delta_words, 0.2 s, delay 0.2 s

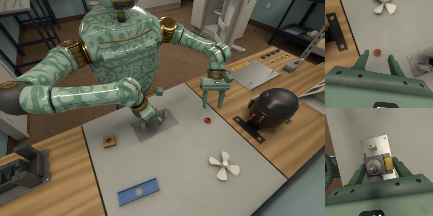R -35 506 382, 37 90 22, 50 0 -86, 76. L 216 481 422, 1 88 -47, -100 1 -1, 55. Base. Camera 577, 0 76 65, 100 0 0

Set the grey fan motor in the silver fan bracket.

R right 1 down 24 away 2 tipaway 0 close 10 L left 1
